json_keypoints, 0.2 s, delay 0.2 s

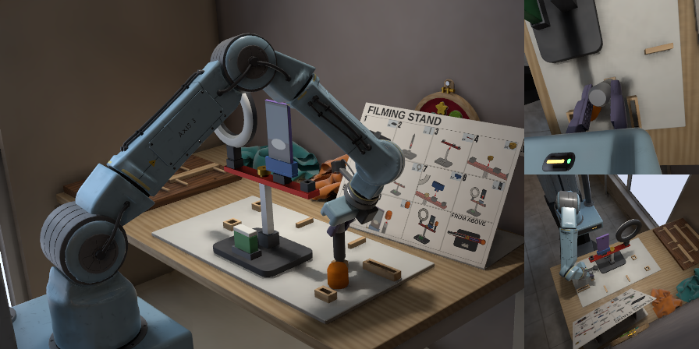R 602 -48 102, -1 55 -84, 100 1 -1, 25. Base. Camera -407 -1090 738, 58 74 -33, 77 -63 -7
{"arm": {"points": [603.3, -113.6, 202.4, 579.9, -48.1, 102.2, 624.5, -47.8, 101.9]}, "base": [0.0, 0.0, 0.000]}

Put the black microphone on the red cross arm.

{"arm": {"points": [603.3, -113.6, 205.5, 592.2, -48.0, 105.1, 612.2, -47.9, 104.9]}, "base": [-0.1, 0.0, 0.000]}
